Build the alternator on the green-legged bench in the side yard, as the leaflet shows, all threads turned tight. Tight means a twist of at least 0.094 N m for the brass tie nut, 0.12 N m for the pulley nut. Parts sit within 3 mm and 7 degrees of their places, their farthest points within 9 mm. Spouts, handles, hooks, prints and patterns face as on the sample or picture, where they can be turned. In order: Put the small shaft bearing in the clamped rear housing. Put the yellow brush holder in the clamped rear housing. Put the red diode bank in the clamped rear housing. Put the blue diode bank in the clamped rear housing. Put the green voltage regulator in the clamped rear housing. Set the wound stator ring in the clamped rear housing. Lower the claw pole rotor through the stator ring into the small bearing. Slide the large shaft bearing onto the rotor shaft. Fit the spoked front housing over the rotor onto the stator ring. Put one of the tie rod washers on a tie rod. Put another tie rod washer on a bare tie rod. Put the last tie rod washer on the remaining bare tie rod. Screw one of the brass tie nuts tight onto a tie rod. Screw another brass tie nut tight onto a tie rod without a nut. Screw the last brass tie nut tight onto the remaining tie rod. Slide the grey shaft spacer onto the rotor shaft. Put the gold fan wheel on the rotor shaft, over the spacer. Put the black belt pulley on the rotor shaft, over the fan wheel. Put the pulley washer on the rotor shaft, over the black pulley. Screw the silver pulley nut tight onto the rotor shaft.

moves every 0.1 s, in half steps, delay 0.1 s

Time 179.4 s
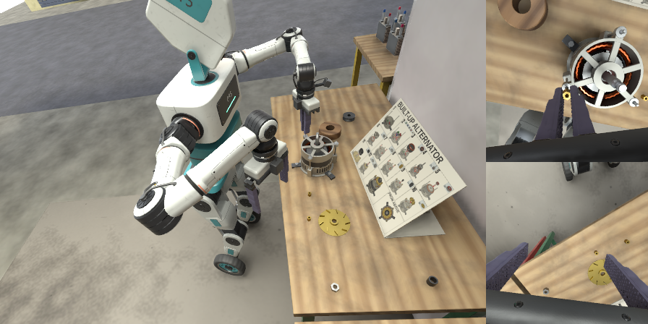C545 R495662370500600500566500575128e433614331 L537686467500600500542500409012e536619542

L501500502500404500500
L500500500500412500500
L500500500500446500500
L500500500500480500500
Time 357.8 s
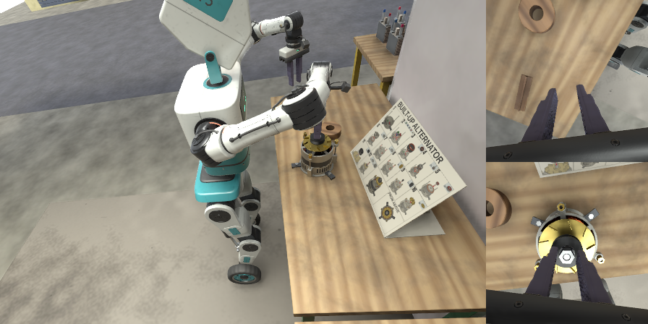C545 R546678450500600500480500402032e521595381 L536662527500600500416500446033e493619584

R500500500500394500500
R500500500500394500500
R500500500500396500500
R500502500500396500500e504514495
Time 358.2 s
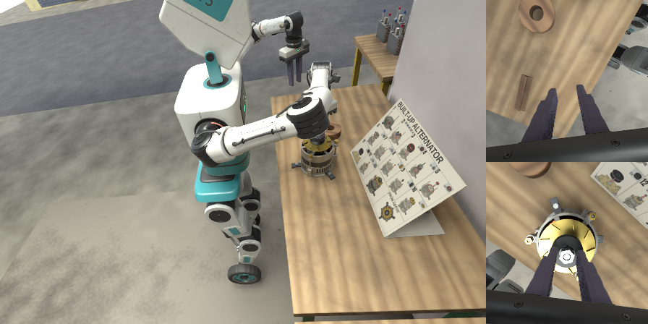C545 R546678450500600500557500418032e523600379 L536662527500600500416500446033e493619584

R500502500500394500500
R500500500500394500500
R500500500500396500500
R500500500500396500500
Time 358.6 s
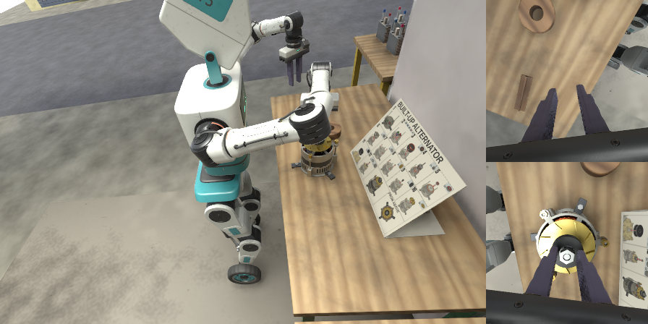C545 R546678450500600500599500484032e525604378 L536662527500600500416500446033e493620584

R500500500500394500500
R500500500500394500500e503512498
R500500500500394500500
R500500500500394500500
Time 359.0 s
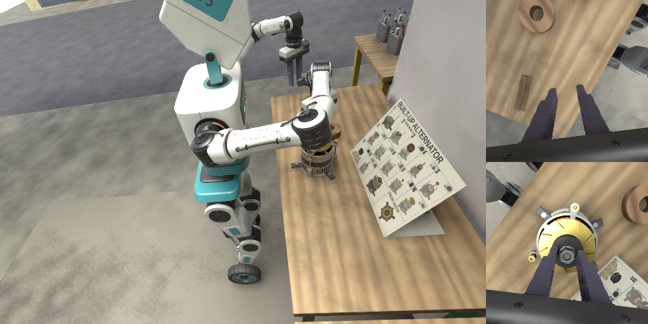C545 R546678450500600500586500552032e526608377 L536662527500600500416500446033e493619584

R500500500500394500500
R500500500500396500500
R500500500500396500500
R500500500500394500500e502506503
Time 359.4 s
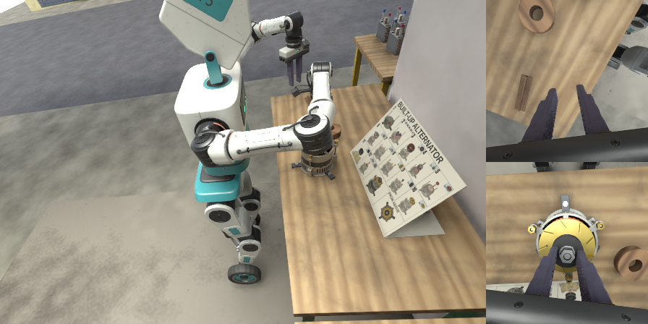C545 R547678450500600500522500598032e527612377 L536662527500600500416500446033e493619584

R500500500499418498500
R500500500499462498500
R500500500500490500500
hold
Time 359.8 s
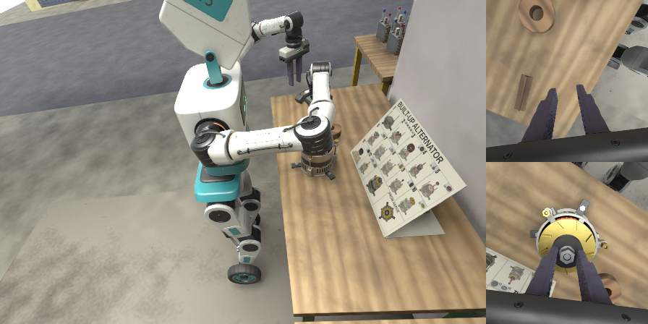C545 R546678450501600500465500594032e527613377 L536662527500600500416500446033e493619584

R500500500500502500468
hold
hold
hold
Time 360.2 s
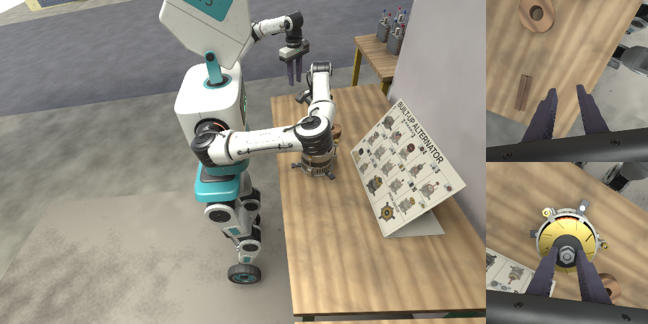C545 R546678450500600500466500594023e527613377 L536662527500600500416500446033e493619584

hold
hold
R500500500500524500500
R500500500500566500500
R500500500500594500500
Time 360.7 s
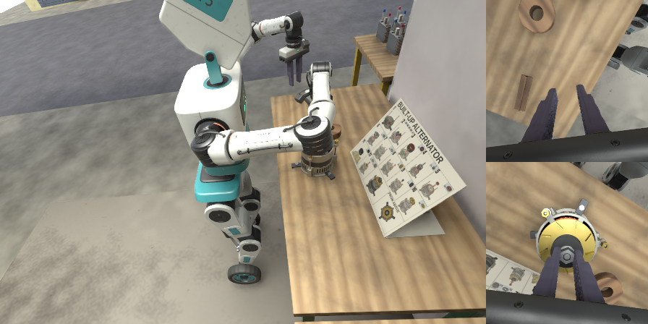C545 R546678450500600500472500596021e527613377 L536662527500600500416500446033e493619584

R500500500500604500500
R500500500500606500500
R500500500500606500500e496482501
R500500500500606500500
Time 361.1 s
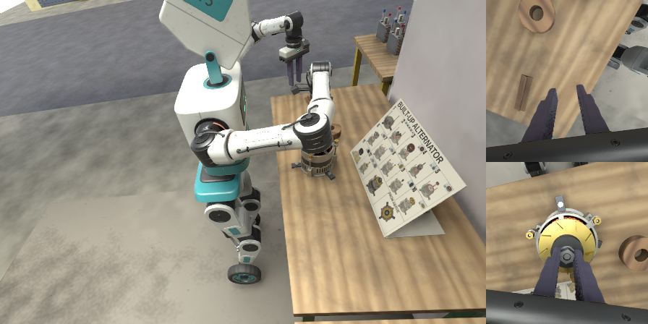C545 R546678450500600500546500589021e526611377 L536662527500600500416500446033e493619584

R500500500500606500500
R500500500500606500500
R500500500500606500500e494482499
R500500500502606499500
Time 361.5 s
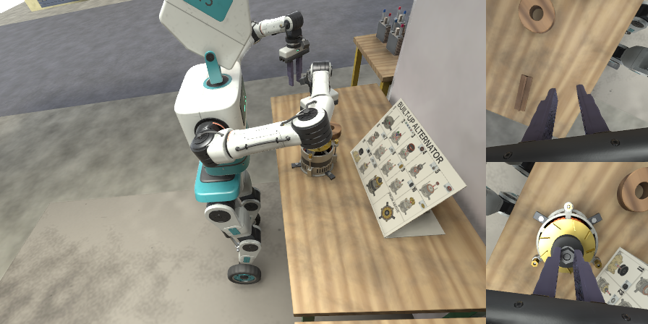C545 R546678450500600500593500537021e526607378 L536662527500600500416500446033e493619584

R500500500500604500500
R500500500500604500500
R500500500502606499500e492476503
R500500500502606499500
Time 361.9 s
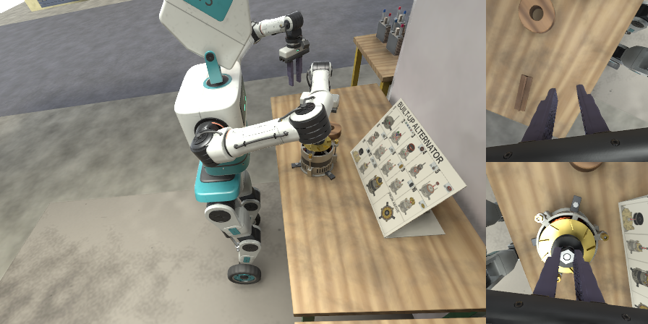C545 R546678450500600500587500450021e525604378 L536662527500600500416500446033e493619584

R500500500500606500500
R500500500500606500500
R500500500500606500500
R502500499500606500500e488472508
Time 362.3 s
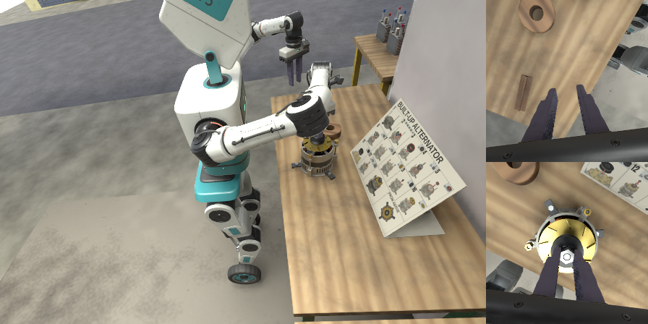C545 R546678450500600500524500403021e523599379 L536662527500600500416500446033e493619584

R502500499500606500500
R500500500500606500500
R500500500499606498500
R500500500499604498500
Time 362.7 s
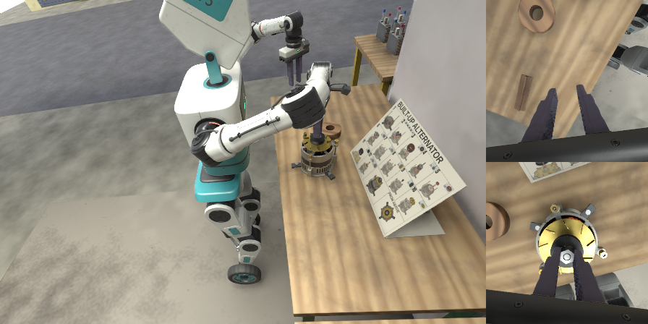C545 R546678450500600500446500416021e521593381 L535662527500600500416500446033e493619584

R502500499500604500500
R502500499500606500500
R500500500499606498500
R500500500499582498500
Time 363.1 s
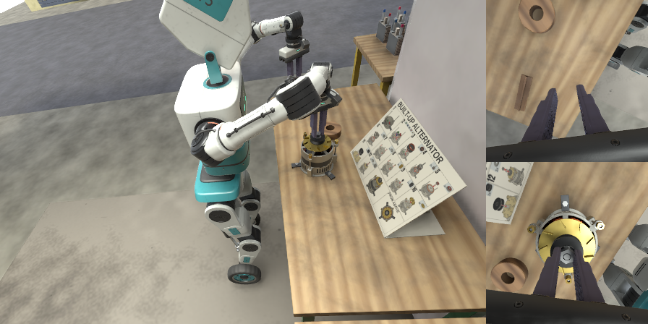C545 R546678450500600500402500480021e518588384 L536662527500600500416500446033e493619584

R500500500500538500500
hold
hold
R500500500500500500511
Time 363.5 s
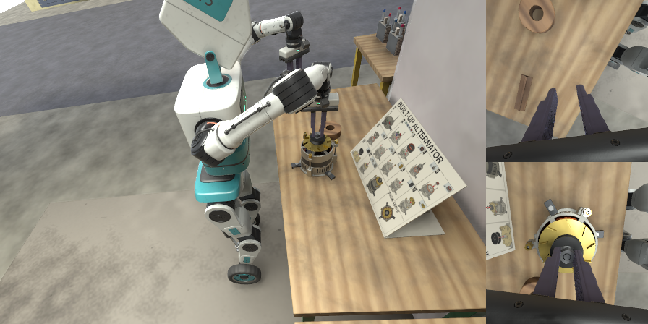C545 R546678450500600500401500517021e516585385 L536662527500600500416500446033e493619584

hold
hold
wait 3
R500500500500494500500 L500500500500498500540
R499500498500458500500 L503502498502488503540
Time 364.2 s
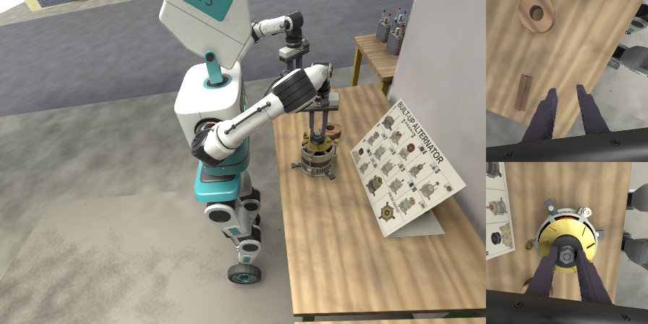C545 R546678450500600500401500517032e516585385 L536662527500600500416500446033e493619584

R499500498500420500500 L504504495505480504540
R502500499500404500500 L506504491508478504540
R502500499500400500500 L507504488509476506530
R501500502500400500500e511520491 L507504486507474507500e527482479
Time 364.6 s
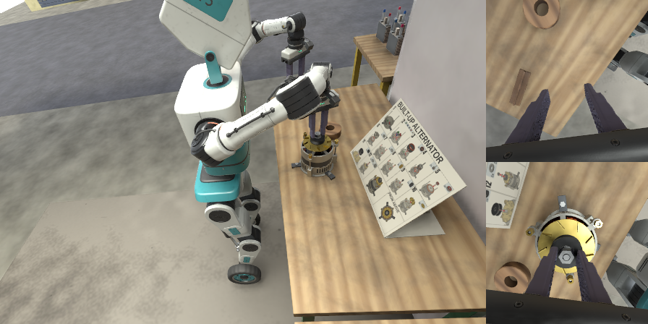C545 R546678449500600500405500468032e519589383 L536663526497600504423500436069e497619582

R501502502500400500500 L508506483507472507500e523472480
R500500500499400498500 L509506482507470507500e524464474
R500500500500402500500 L510506479507468510500e527470472
R499500498500402500500 L510506476507466510500e528472469
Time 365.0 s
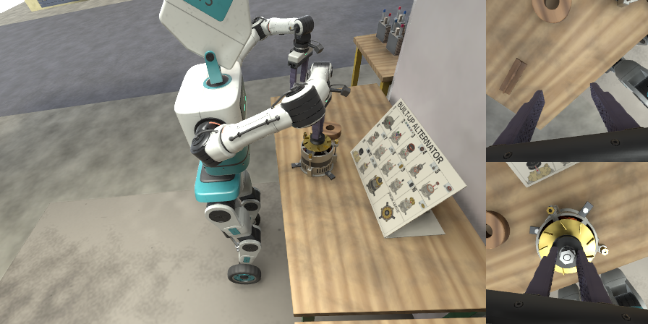C545 R546678450500600500446500416032e521594381 L538664523491599508437500423078e503613577

R500500500500400500500 L509506474505466511500e528478469
R500500500500400500500 L508506473505466511500e528484469
R500500500500400500500 L508506473505466511500
R500500500500400500500 L508506473503466512500
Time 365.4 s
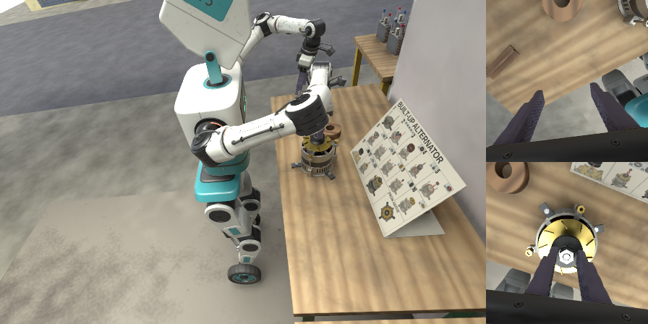C545 R546678450500600500528500404032e523599379 L540666517479597509462500408078e509608570

R500500500500400500500 L507506471502466513500
R501502502500400500500 L506506469502466513500
R500502500500402500500e505514497 L503506469502466513500
R500500500500402500500 L503506469502466513500
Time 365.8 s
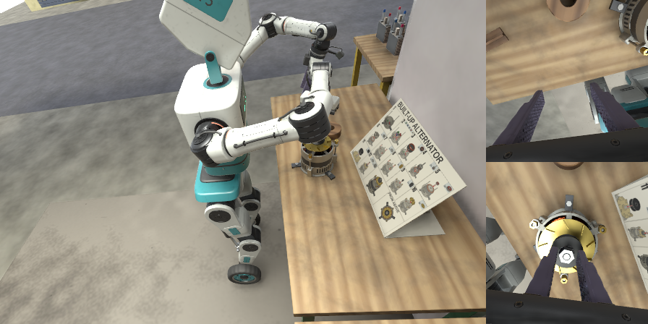C545 R546678450500600500582500442032e525604378 L542667511469595505484500401078e515608564

R498498501500400500500 L505506468499466513500
R500500500500400500500 L505506468498466511500
R500502500500400500500 L504504466498466511500
R500500500500400500500 L503504464496466512500
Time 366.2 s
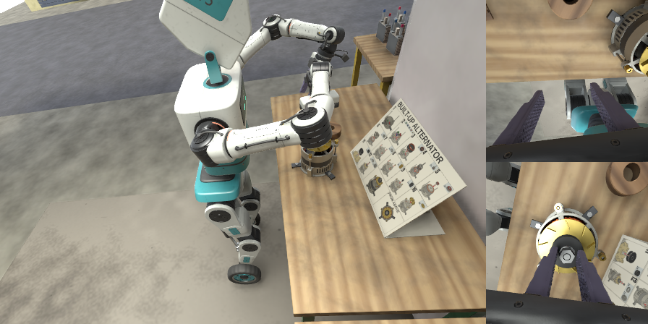C545 R546678450501600500597499523032e526607377 L543668503458591494514500401078e518610560

R500500500498408501500 L503506464496466512500
R500500500498444501500e500502500 L502506467494466513500
R500500500500480500500 L503504464493466512500
L501504466493464512500
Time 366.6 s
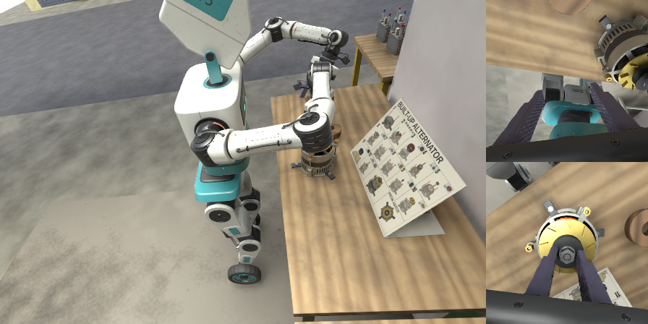C545 R546678450500600500565500576032e526610377 L543669495453586480539500408078e520612559

L501504466493466512500
L501506466492466510500
L502504463491466511500
L502504463489466509500
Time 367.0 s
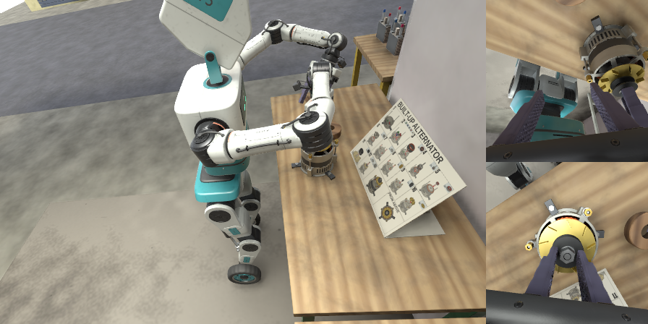C545 R547678449500600500564500577032e526610377 L544670487453580463562500422078e519615562

L500504464491466508500
L500504464488466508500
L500504464488466508500
L501502466488464508500
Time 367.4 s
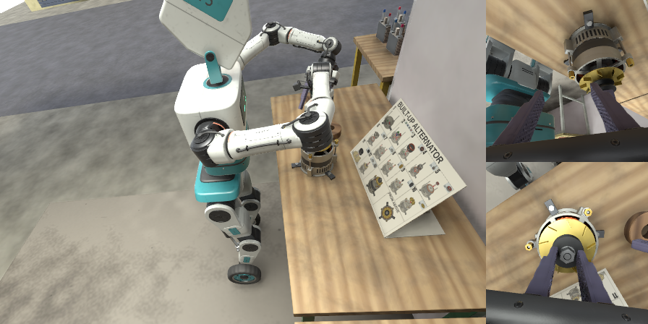C545 R546678449500600500564500577032e526610377 L544671479460573445581500441078e515618567

L501504466487464506500
L499504467486466504500
L500504468488466503500
L502504470488466503500
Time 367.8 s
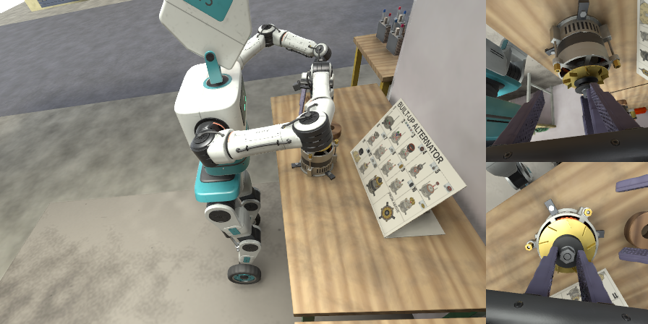C545 R546678450500600500564500577032e526610377 L544672471473566430594500465078e510621573

L501504473486466504500
L501502476487468502500
L501502480488472501500
L502502484490474499500
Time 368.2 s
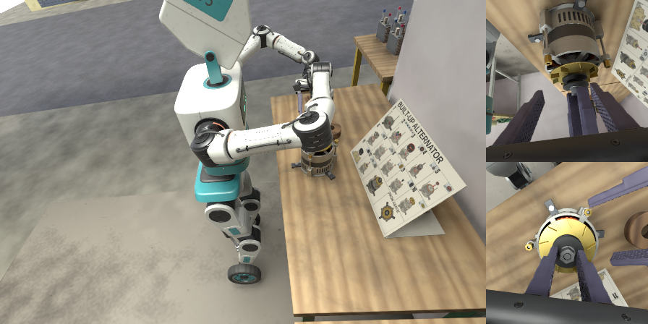C545 R546678450500600500564500577032e526610377 L544673465492558419599500490078e503624578

L503502486490476499500
L503500491490478499500
L503502491492478498500
L504510478494486499500
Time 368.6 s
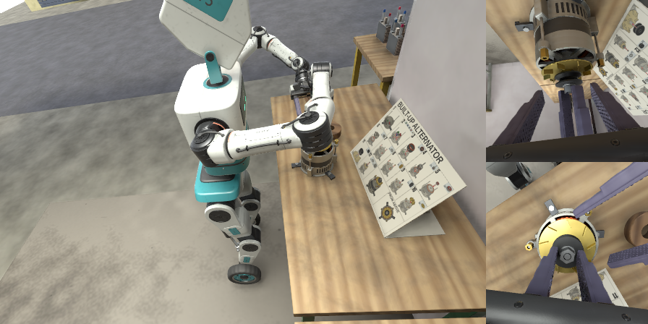C545 R546678449500600500564500577032e526610377 L545673462506552415600500507078e499625581

L505520465
L507526457
L508526454
L507524457
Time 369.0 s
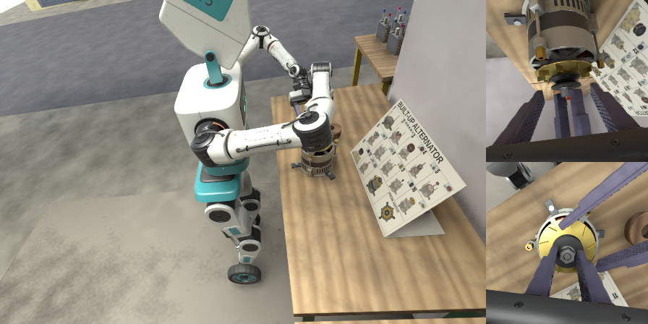C545 R546678450500600500564500577032e526610377 L546676457513549414599500515078e504624578

L505522465
L504512481
hold
hold
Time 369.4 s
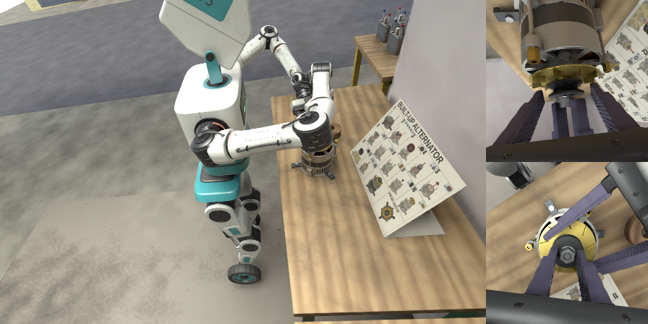C545 R547678449500600500564500577032e526610377 L547681448513550414599500515078e511623571

R500500500500500500468 L498500501500500500460
R500500500 L500500500500500500460
L500500500500500500460
L500500500500500500460
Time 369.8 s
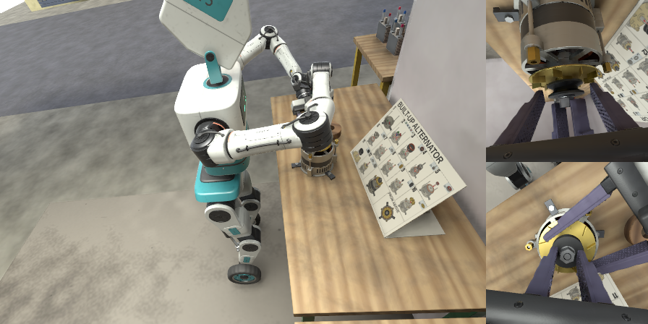C545 R546678449500600500564500577032e526610377 L547681448513550414599500515076e511623571

L500500500500500500460
L503500501500500500490
R500500500500506500500 L503500501500500500490
R500500500500540500500 L503504501500500500490
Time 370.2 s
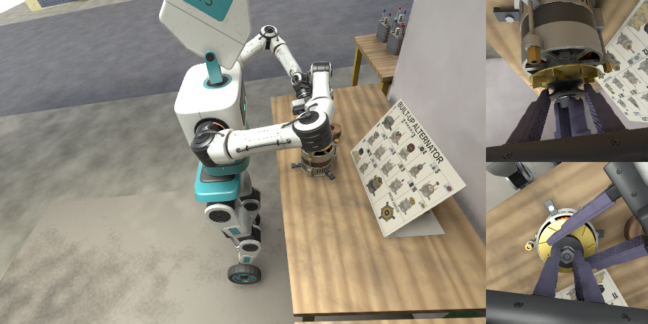C545 R546678450500600500565500576021e526610377 L547681448513550414599500514057e511623571

R500500500500578500500 L503508501
R500500500500594500500 L503512501
R500500500500598500500 L503516501
R500500500500598500500e494480502 L503518501
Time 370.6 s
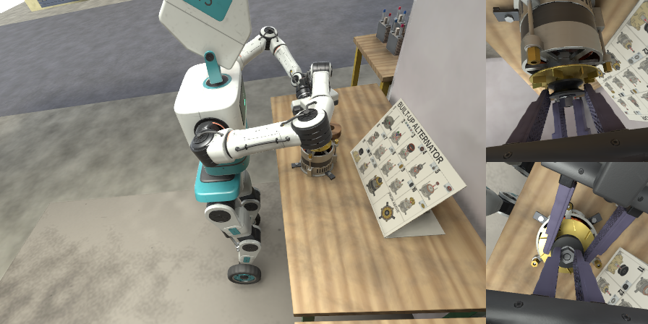C545 R546678450500600500596500528021e526608377 L547681448513549414599500514057e511624572

R500500500500590500500
R500500500500556500500
hold
R500500500500502500500
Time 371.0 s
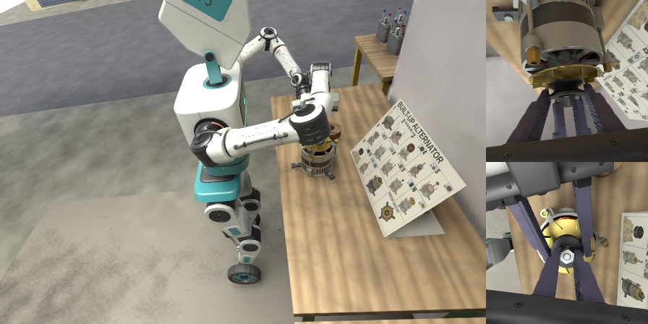C545 R546678450500600500597500477021e525605378 L547681448513548413599499514057e511625572

hold
R500500500500506500500
R500500500500540500500
R500500500500576500500
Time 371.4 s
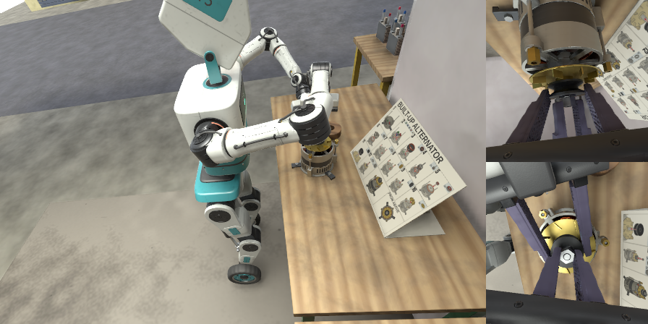C545 R546678450500600500595500469021e525605378 L547681448513548413599499514057e511625572

R500500500500594500500
R500500500500598500500e493478504
R500500500500598500500
R500500500500598500500
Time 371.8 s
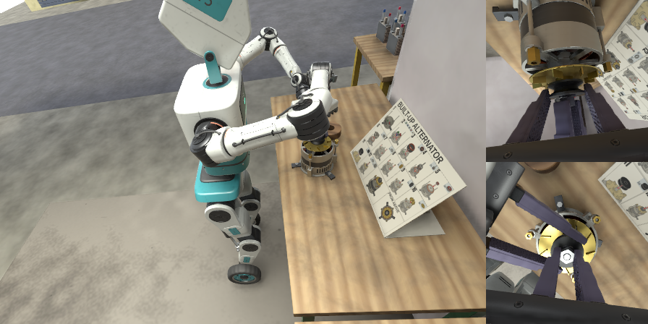C545 R546678450500600500552500415021e524602379 L547681448513548413599499514057e511625572

R500500500500598500500
R502500499500598500500
R502500499500598500500e488472508
R500500500500592500500
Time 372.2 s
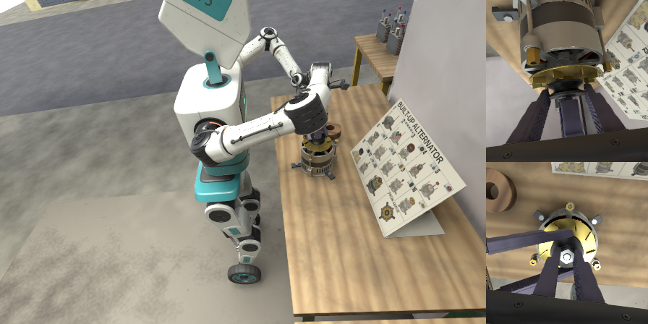C545 R546678450500600500491500400021e523598380 L547681448513548413599499514057e511625572

R500500500500558500500
hold
hold
R499500498500502500500
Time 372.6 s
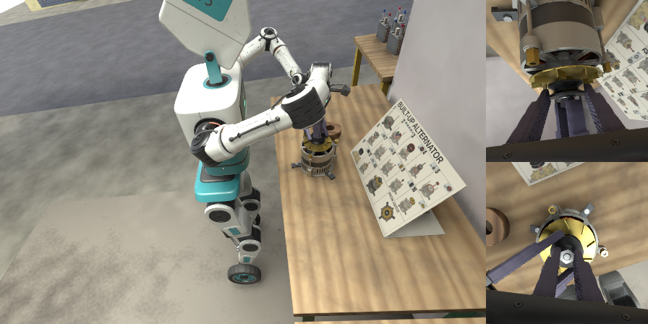C545 R547678450500600500450500414021e521594381 L547681448513548413599499514057e511625572

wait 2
L501508502
R500500500500502500510 L503502501504498502521
R500500500500502500508
R499500498500500500500
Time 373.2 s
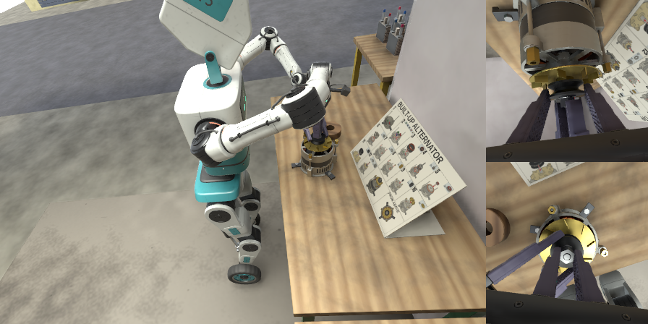C545 R547678450500600500449500414021e521594381 L547681448513549414599500515057e511624572

hold
R500500500 L500500500
hold
R500498500 L498498504
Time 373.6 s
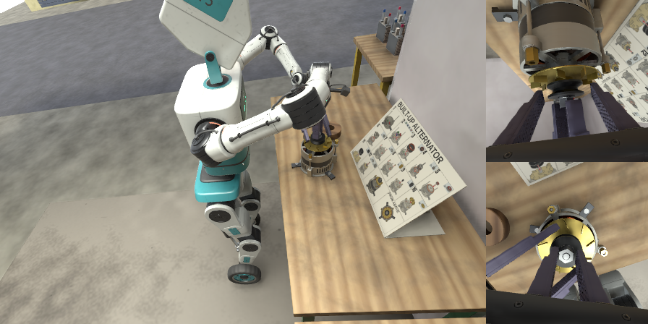C545 R546678450500600500449500414029e521594381 L548682448513550414599500515078e512623571

R500482500 L497490517
R500460500 L495480535
R501436502 L492470553
R500422500 L488462565
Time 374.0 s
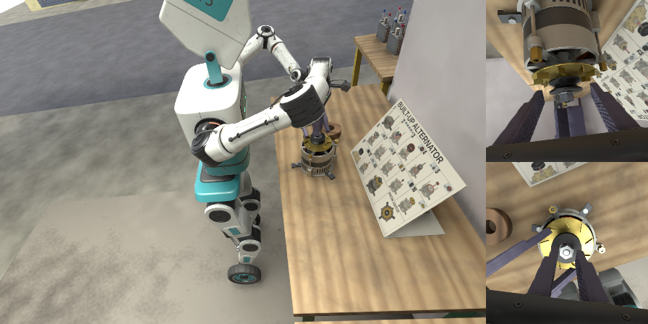C545 R546672449500600500449500414029e520592380 L547678453513550414599500515078e508623575

R500418500 L489460570
R500422500500500500540 L490462567
R500440500498500501540 L491470552
R500460500498500501540 L495480535
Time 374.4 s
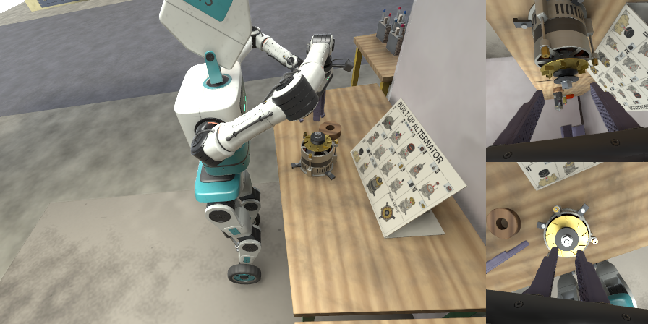C545 R546654450501600501449501414029e516586380 L544670468514550414599500516078e492625585

R500482500500500500540 L498490516
R500496500500500500538
R500500500
hold
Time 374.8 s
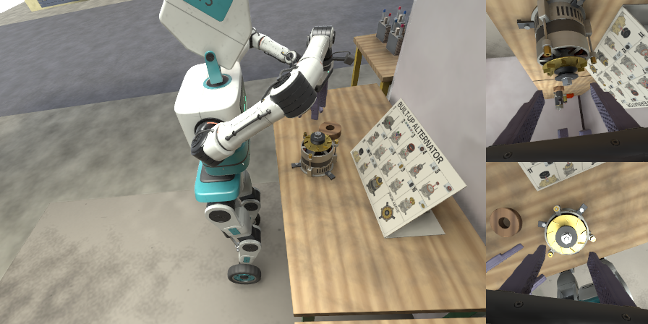C545 R546651450500600500449500414079e515584381 L544668471513550414599500515078e488625587

hold
hold
hold
hold
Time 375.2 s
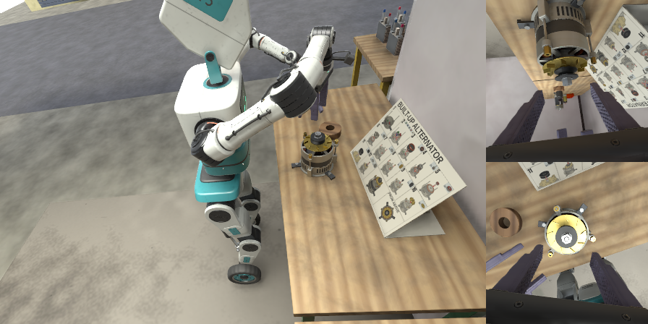C545 R546651450500600500449500414079e515584381 L544668471513550414599500515078e488625587

hold
hold
hold
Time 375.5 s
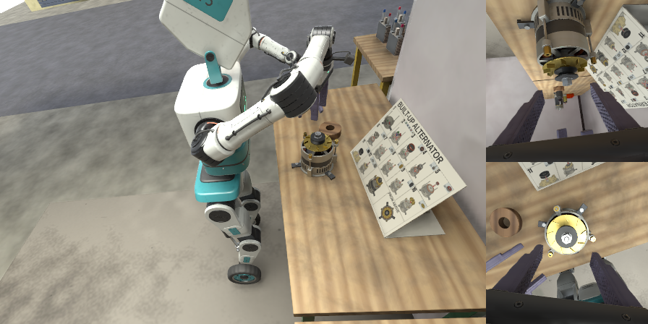C545 R546651450500600500449500414079e515584381 L544668471513550414599500515078e488625587

hold
hold
L501500502
done
